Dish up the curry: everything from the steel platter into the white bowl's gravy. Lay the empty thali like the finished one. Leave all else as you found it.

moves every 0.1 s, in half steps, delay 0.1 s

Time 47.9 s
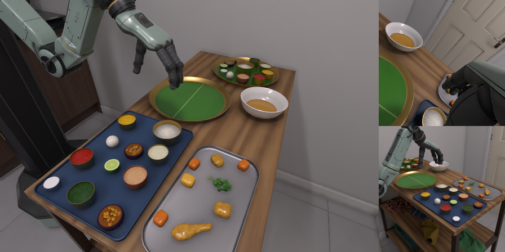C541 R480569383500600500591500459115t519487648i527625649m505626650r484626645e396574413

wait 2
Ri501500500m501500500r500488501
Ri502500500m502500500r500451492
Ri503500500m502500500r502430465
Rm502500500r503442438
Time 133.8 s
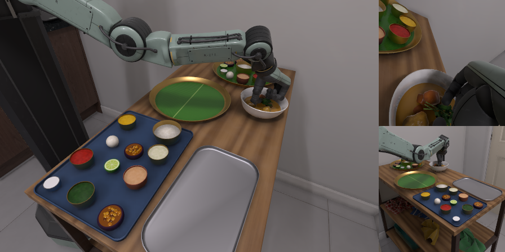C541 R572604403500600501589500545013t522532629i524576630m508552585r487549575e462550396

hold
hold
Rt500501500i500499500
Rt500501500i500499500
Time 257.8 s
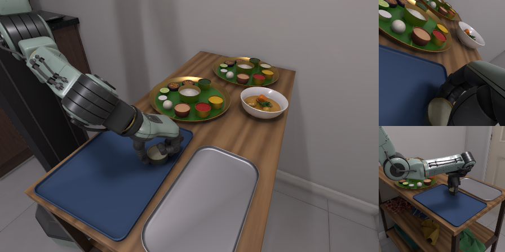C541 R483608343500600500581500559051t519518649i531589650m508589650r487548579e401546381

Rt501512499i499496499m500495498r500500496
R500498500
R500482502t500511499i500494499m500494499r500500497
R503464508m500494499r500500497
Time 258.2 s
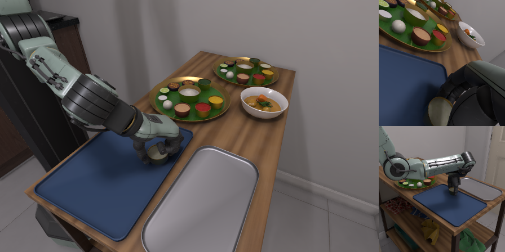C541 R483608343500600500581500559049t520521649i531589650m508589650r487549575e401546381

R515450526500502500500r500500497
R526446547500506500500r500501497
R536456566500516500500r500501497
R544470581500526500500
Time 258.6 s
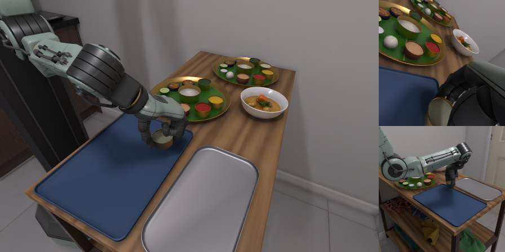C541 R487597350500600500583500556049t519520649i531588650m508588650r487549571e401547384

R545484585500532500500r500501497
R545492585500534500500
R545498585500534498500
R546500583502536498500r499502499
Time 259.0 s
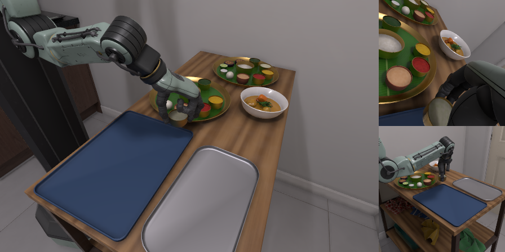C541 R497594369499600499594501534049t519520649i531588650m508588650r487550568e397550394

R546500583502536498500
R546500585500534498500
R545500585500534498500
R545500585500534498500
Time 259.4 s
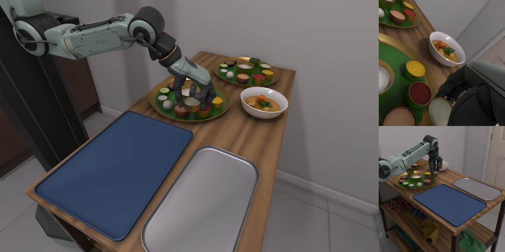C541 R508594388499600500600501507049t519520649i531588650m508588650r486552567e396551401

R545500585500534500500
R546500585500536500500
R546498583502536498500
R544500583502534498500
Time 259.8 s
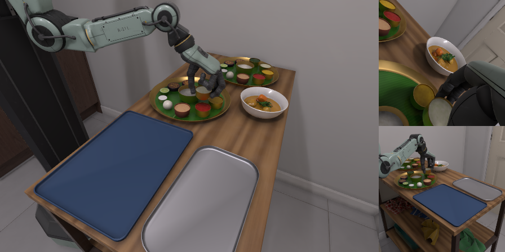C541 R518594407499600499598501480049t519520649i531588650m508588650r486552567e402550407

R544502583500528498500
R542502580500522498500
R534504562500514500500
R523506542
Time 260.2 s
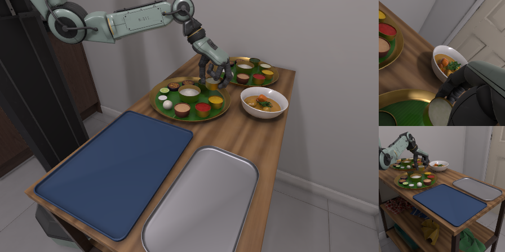C541 R527595425500600499592500461049t519520649i531588650m508588650r486552567e413546415

R511504521
hold
Rt502511498
hold
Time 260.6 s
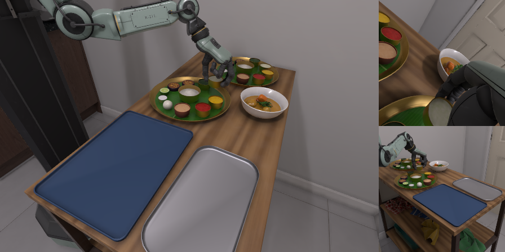C541 R529596429499600499592500460049t519520649i531588650m508588650r486552567e417544418

R500502500
R502514500502500498500
R504526498
R502536498
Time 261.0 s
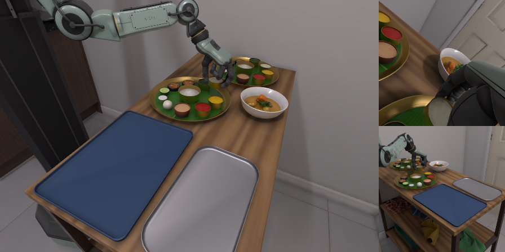C541 R530598429500600500592500460049t520520648i531588650m508588650r486552567e416544417

R502540500
R500536500
R498526500
R498514500
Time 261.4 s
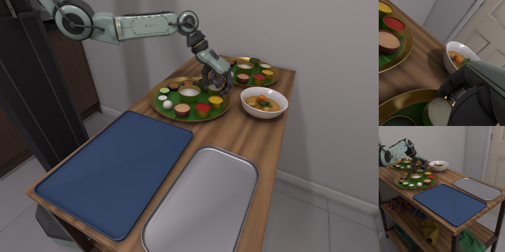C541 R530606428500600500592500460049t520520648i531588650m508588650r486552567e417544417

hold
hold
Rt500509499i499496499m500495498
Rt500503500i500498500m500498500
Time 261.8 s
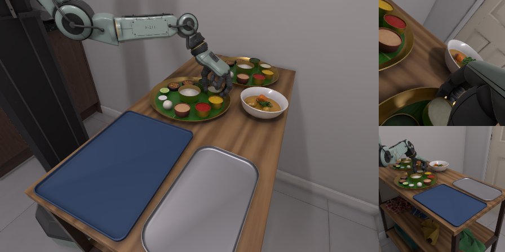C541 R530607428500600500592500460049t520520648i531588650m508588650r486552567e416544417

Rt500499500i500501500m500501500
hold
Ri500501500m500501500
Rt500499500i500501500m500501500
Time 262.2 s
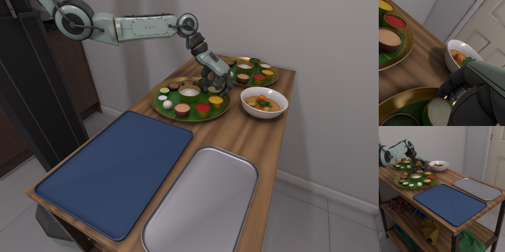C541 R530607428500600500592500460052t520518648i531590650m508590650r486552567e416544417

Rt500498500i500503500m500503500
Rt500494500i500507500m500507500r500499503
Rt500496500i500506500r500499506
Rt500499500r500499506
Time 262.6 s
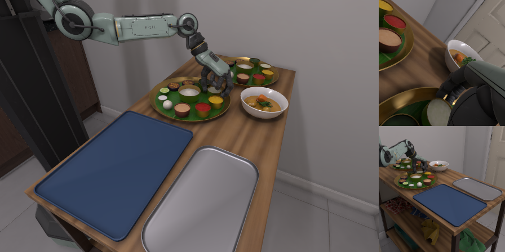C541 R530607428500600500592500460061t520515648i531595650m508595650r486551569e416544417

Rr501499506
Rr501498505
R500498500r500498505
R500482500
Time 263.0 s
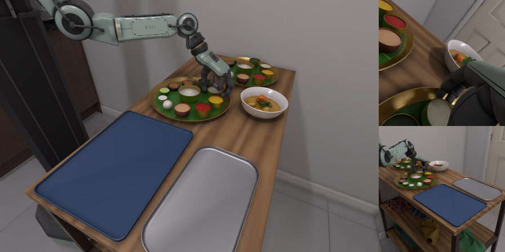C541 R530607428500600500592500460063t520515648i531597650m508597650r487549577e416544417

R500462498
R496438498500494500500r500500501
R492420499500488500500t499501500
R484414498500478502500
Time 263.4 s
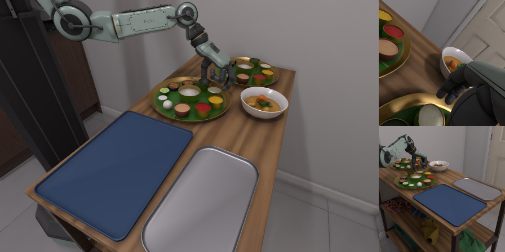C541 R529597428501600500593499463063t520515648i531597650m508597650r486549580e415544417

R473416495500470502500
R459432491500466500500
R442452491500468500500
R428476489500470502500
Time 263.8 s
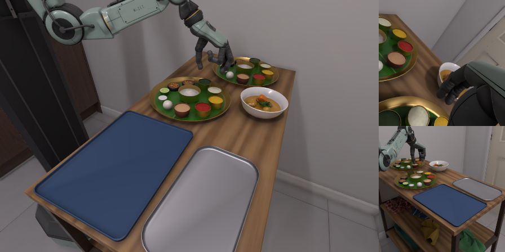C541 R522580427501600500599499485062t519516648i531597650m508597650r486549580e411546414

R422494489500470502500
R435506492500480502500
R453510494500492502500
R475508497
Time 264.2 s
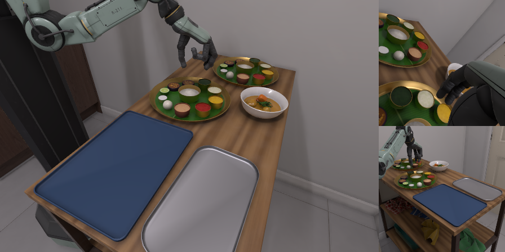C541 R507579425501600500600499502062t519516648i531597650m508597650r486549580e398551411

hold
hold
hold
hold
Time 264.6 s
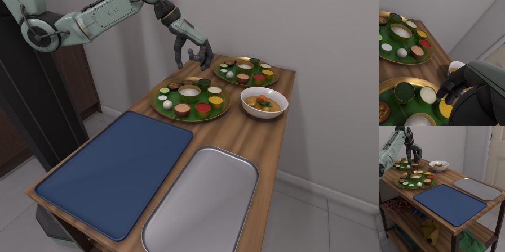C541 R505580425500600500600500502062t519516648i531597650m508597650r486549580e395551410

hold
hold
hold
hold
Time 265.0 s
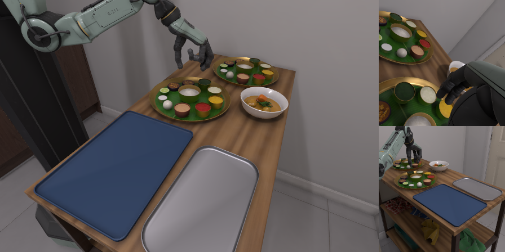C541 R505580425500600500600500502062t519516648i531597650m508597650r486549580e395551410

hold
hold
hold
hold
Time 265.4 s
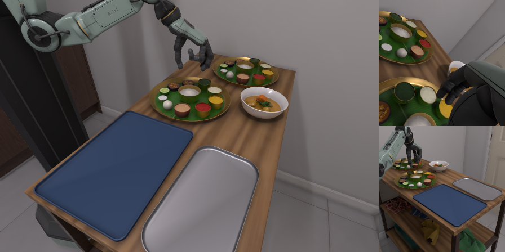C541 R505580425500600500600500502062t519516648i531597650m508597650r486549580e395551410

hold
hold
hold
hold
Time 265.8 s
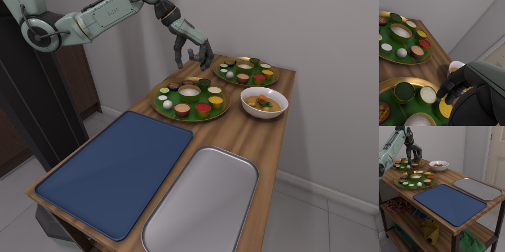C541 R505580425500600500600500502062t519516648i531597650m508597650r486549580e395551410

done
